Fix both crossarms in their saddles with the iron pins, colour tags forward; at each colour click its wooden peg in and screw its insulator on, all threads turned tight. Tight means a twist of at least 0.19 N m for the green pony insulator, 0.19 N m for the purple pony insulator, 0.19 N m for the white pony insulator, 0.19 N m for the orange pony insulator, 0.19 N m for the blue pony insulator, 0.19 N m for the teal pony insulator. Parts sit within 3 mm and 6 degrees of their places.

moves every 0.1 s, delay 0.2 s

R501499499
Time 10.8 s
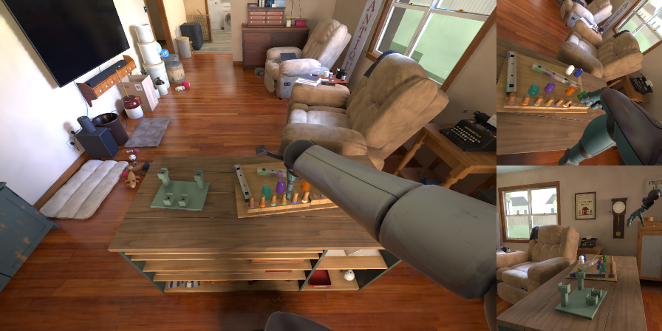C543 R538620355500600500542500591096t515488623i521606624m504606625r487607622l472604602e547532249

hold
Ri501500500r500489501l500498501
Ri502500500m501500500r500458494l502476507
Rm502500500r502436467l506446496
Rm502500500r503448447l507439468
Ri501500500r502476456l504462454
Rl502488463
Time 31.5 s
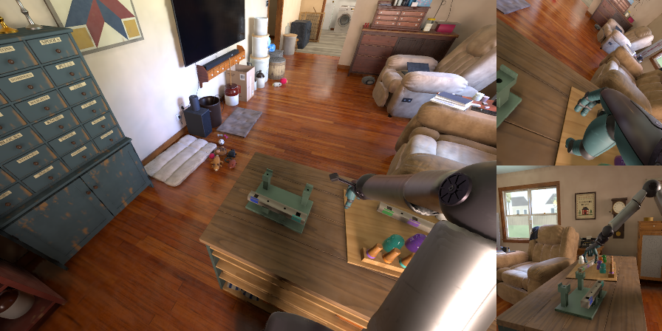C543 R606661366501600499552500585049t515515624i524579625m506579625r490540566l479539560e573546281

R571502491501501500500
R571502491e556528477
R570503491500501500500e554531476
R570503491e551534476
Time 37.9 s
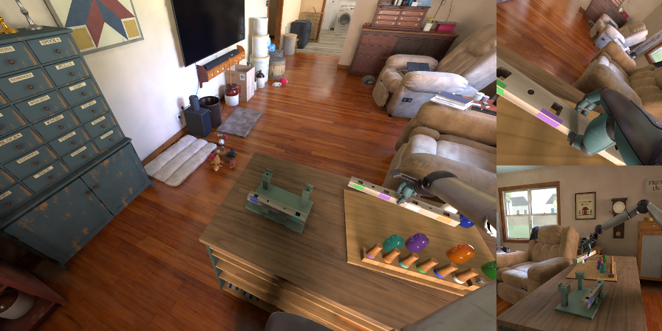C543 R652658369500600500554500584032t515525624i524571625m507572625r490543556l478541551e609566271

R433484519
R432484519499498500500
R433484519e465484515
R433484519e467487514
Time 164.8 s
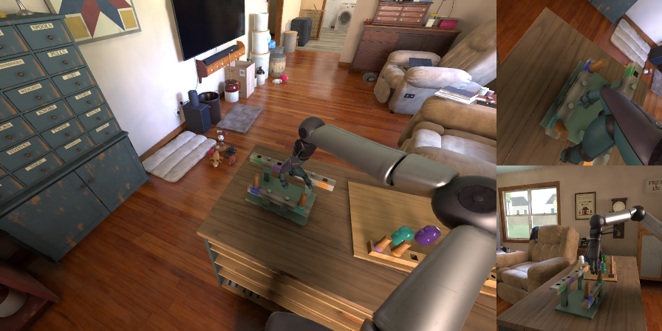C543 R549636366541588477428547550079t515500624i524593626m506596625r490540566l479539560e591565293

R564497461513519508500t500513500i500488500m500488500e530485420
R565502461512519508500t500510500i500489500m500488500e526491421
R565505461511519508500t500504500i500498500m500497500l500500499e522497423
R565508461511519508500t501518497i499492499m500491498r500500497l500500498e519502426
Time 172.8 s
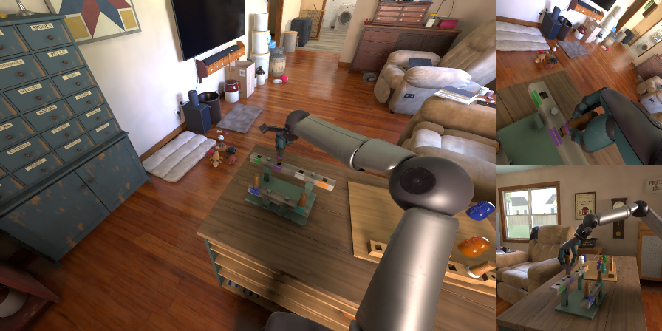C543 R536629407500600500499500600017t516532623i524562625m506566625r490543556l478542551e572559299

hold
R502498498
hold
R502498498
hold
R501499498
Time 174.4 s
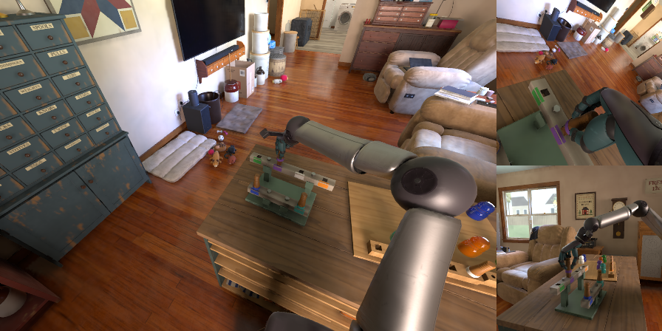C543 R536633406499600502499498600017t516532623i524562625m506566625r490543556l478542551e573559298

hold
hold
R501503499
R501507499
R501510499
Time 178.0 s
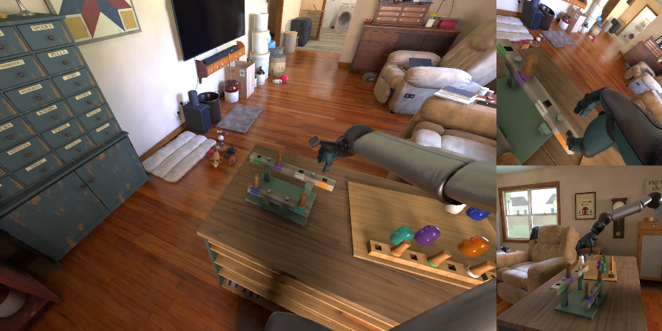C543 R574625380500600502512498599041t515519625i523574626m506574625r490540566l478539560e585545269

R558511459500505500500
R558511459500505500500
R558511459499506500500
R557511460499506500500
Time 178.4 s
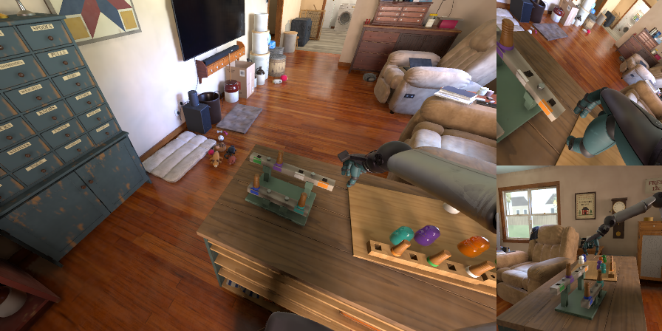C543 R594629366500600502519498598041t515519625i523574626m506574625r490540566l478539560e589544257

R558511459499506500500e519508468
R557510459500505500500
R558510459500505500500
R558510459500505500500
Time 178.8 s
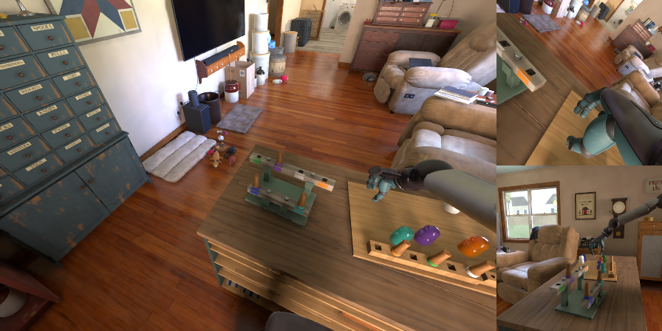C543 R612633353500600501525499597041t515519625i523574626m506574625r490540566l478539560e594545246

R558511460499506500500
R558511459499506500500
R557511459499506500500e518519471
R557510459500506500500
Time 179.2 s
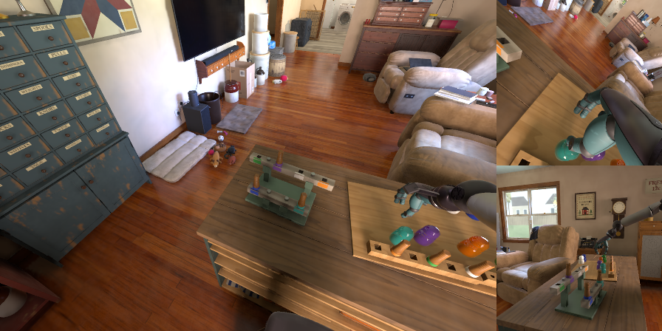C543 R632637340499600501531499595041t515519625i523574626m506574625r490540566l478539560e600550236

R557510460500506500500
R557511460500505499500
R557511460499505499500
R557512459499505499500
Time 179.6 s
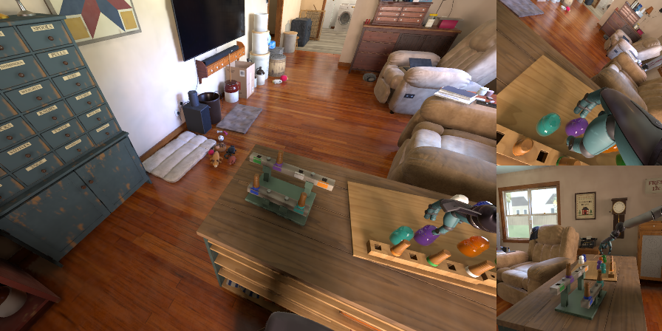C543 R650640326499600501537499593041t515519625i523574626m506574625r490540566l478539560e606556226

R557512460500506500500e517526479
R556514460500506500500e518528481
R552515463500505500500e516528484
R543516469499504499500e514524489
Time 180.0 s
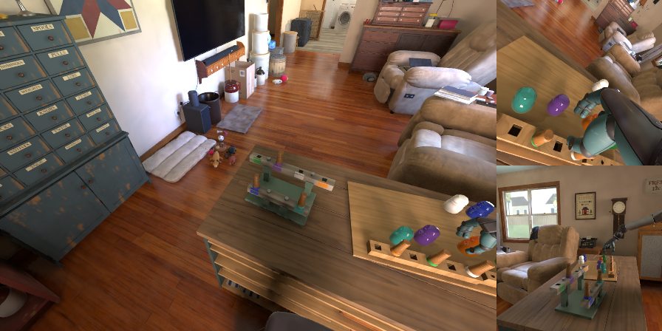C543 R669644313499600500543500590041t515519625i523574626m506574625r490540566l478539560e611563219

R529513478500503499500
R515508488
hold
hold
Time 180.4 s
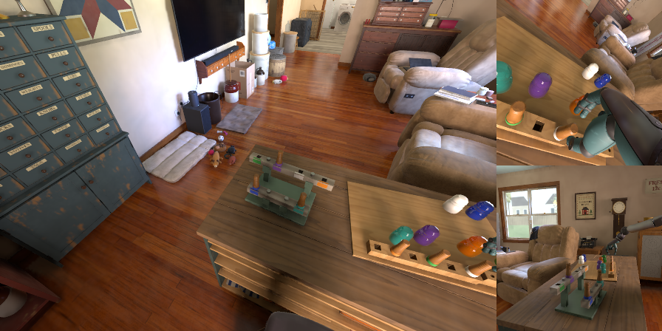C543 R683649303500600500547500588041t515519625i523574626m506574625r490540566l478539560e616572215

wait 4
R497498501
hold
hold
hold
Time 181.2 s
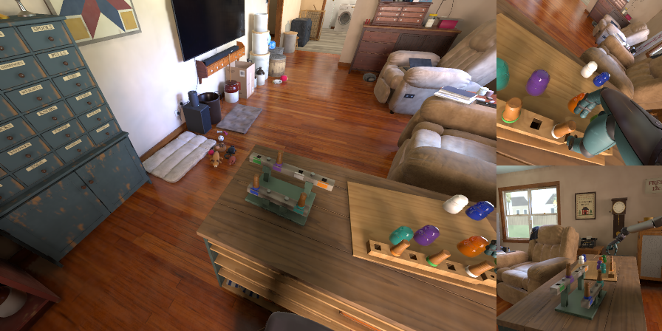C543 R684650303500600500547500588041t515519625i523574626m506574625r490540566l478539560e617573214

R498499500
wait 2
R499512500
R499525499
R499536499
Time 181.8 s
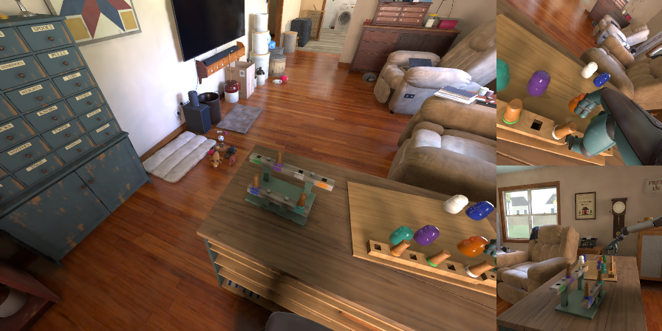C543 R683650303500600500547500588041t515519625i523574626m506574625r490540566l478539560e616573214

R499538500t500502500i500498500
R498533500t501507499i500496499m500497499r500500499l500500499
R498525500t500501500i500499500m500499500r499500500l501500500
R499514499t501507499i500496499m500496499r500500499l501500499
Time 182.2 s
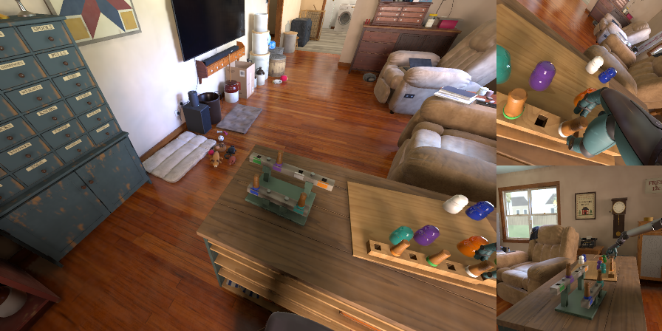C543 R683661303500600500547500588039t515520625i523573626m506574625r490540566l478539560e619577215

Rt500499500i500501500m500499500r500500501l500500501
hold
Rt499504501i500495501m500495501
Rt500503500i500498500m500499500
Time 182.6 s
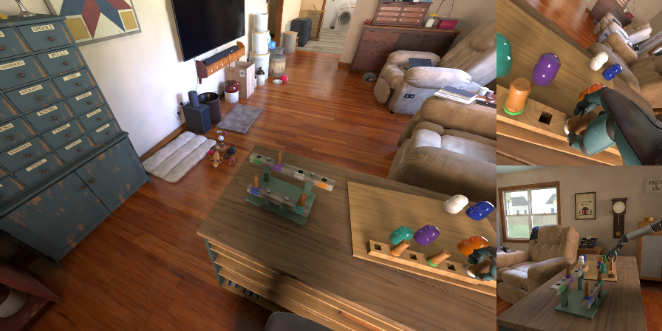C543 R683666303500600500547500588032t515524624i523571625m506571625r490540566l479539559e621579215

Rt501517496i499492498m500492498r500500498l501500498
Rt500505500i500494500m500495500r500500499l501500500
Rt500499501i501497501m500499501
Rt500509497i500497499m500496498l500500499
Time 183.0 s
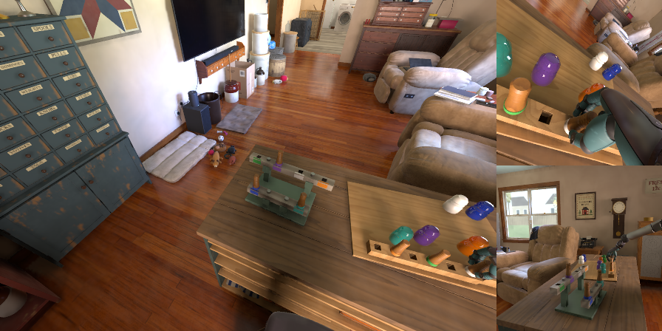C543 R683666303500600500547500588021t516531623i523566625m506567625r490540566l479539559e621579215

R499500500499500500500t503527489i499490496m499489495r500500497l500500498
Rt505538481i497484493m499483492
Rt505536482i497482493m499482492r500500497l501500497
Rt505537481i497479492m500479491r500500497
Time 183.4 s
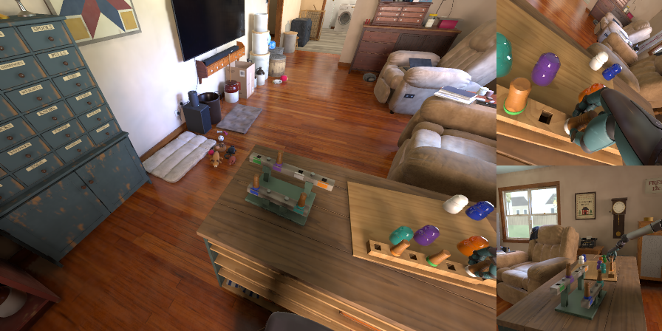C543 R683666303500600500547500588018t516532623i524565625m506566625r490540564l479539558e621579215

Rl501501498
Rr500500497l500500498
Rt504535482i497481493m499480491l500500498
Rt504533484i497482494m499481492r500501497l500500498
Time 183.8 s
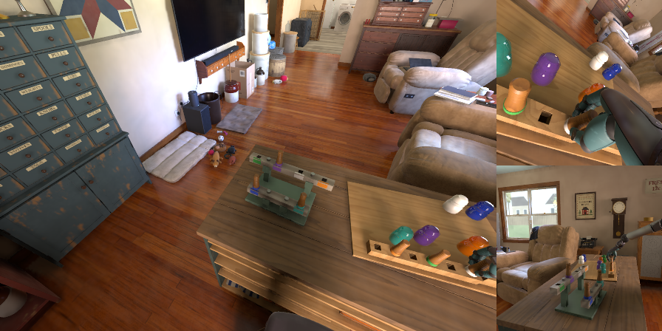C543 R684666303500600500547500588018t516533623i524564625m507566625r490540561l479540555e621579216

Rt504532485i497483494m499482492l500501498
R498491500t504530486i497484494r500501498l500501498
R498477500t503529487m499483493r500501498
R496459501t503528488i497485495l500501499e489483496
R492446504i498485495m499484493r499501499l500501499e484476497
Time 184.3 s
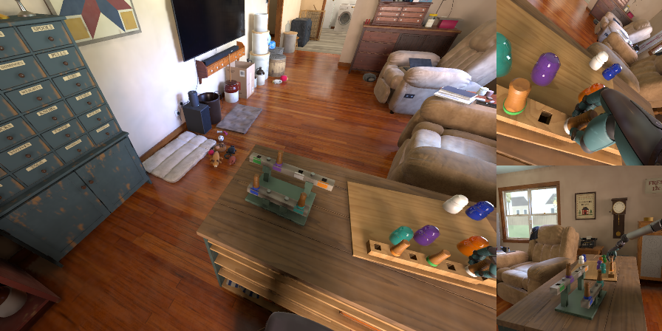C543 R683666303500600500547500588018t516533623i524565625m507566625r490541558l479540552e620579216

R481445512500501500500r499502499l500501499e481470502
R467454522500502500500t503528488
R454466532500502500500i497486495
R447475537500502500500
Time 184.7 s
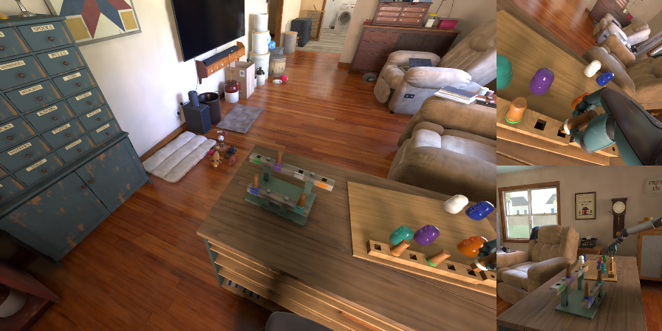C543 R681651305500600500547500588018t516533623i524564625m507566625r490542556l478541551e616572215

R444480539500503500500t503527489
R443484539
R442485540500503500500
R442487540e470471532
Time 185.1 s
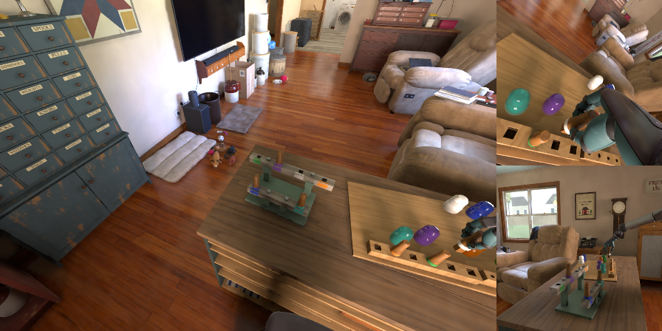C543 R666641316500600500550500587018t516532623i523565625m507566625r490543556l478542551e608559223

R442487540500503500500t504528488e469474533
R442488539
R442488540500503501500
R442488540t504530487i498484494m499484493
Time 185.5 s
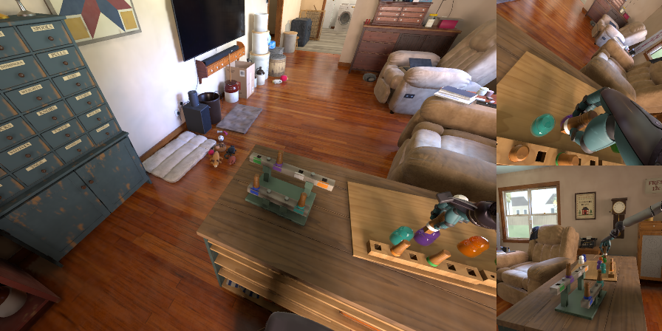C543 R648637329500600499552500585018t516532623i523565625m507566625r490543556l478542551e598548234

R442488540501503500500
R442488539
R442488539500503500500e474491529
R443488539500502500500e479495528
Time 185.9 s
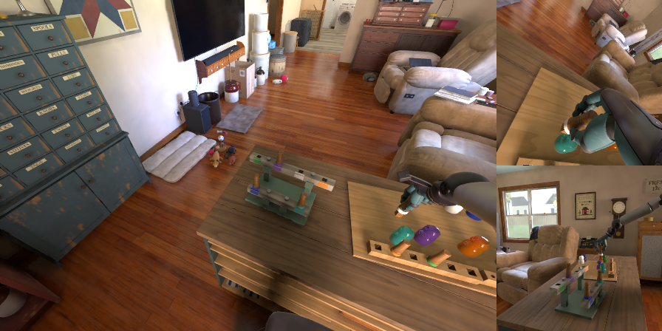C543 R629633343500600499555501584018t516532623i524564625m506566625r490543556l478542551e588541245

R443488540500503500500e482497528
R443488540e484499529
R443488540500503500500e486502530
R443488539e489504531
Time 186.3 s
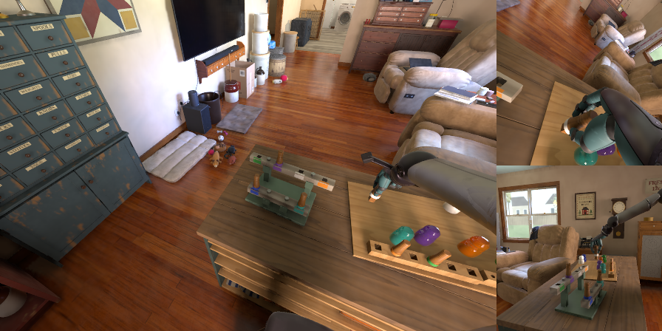C543 R610630356500600499557501582018t516532623i524564625m506566625r490543556l478542551e580539255

R443489539500503500500e490507533
R442489539e490508535
R442491540501503500500e490511538
R443492540
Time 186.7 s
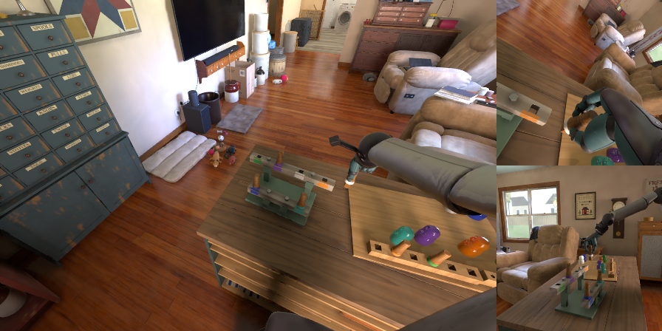C543 R592626370500600499560501580018t516532623i524564625m506566625r490543556l478542551e576540265

R443496540501503500500
R443500539
R449508535500502500500
R460516527500502499500
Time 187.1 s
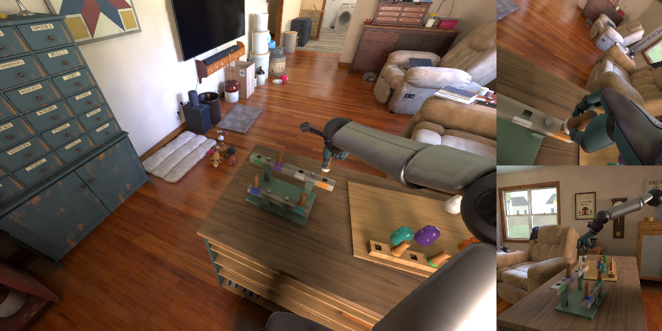C543 R573624384500600500562500579018t516532623i524564625m506566625r490543556l478542551e572544277

R475518517
R487513508
hold
hold
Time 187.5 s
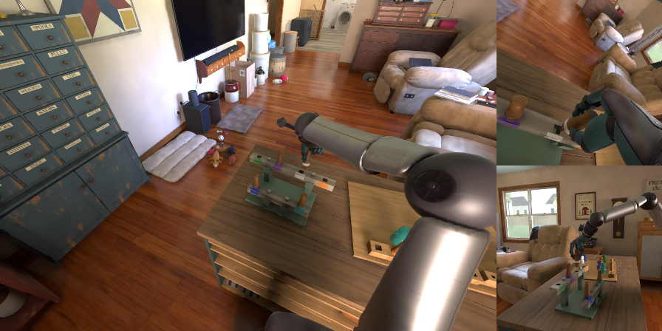C543 R559628394500600499564500577018t516532623i524564625m506566625r490543556l478542551e567550290

hold
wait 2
R501499498
R502499497e505502500
Re505502500
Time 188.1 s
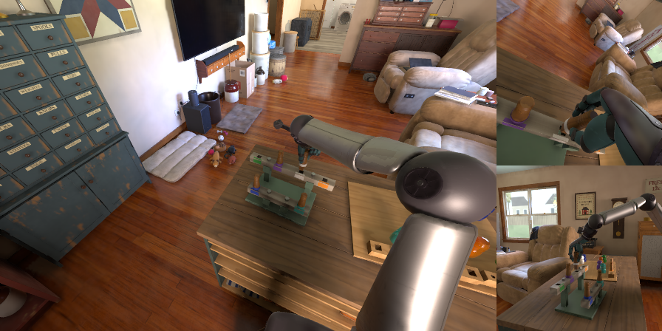C543 R558630395501600499564500577018t516532623i524564625m506566625r490543556l478542551e566551291

hold
hold
hold
R500503498501500500500
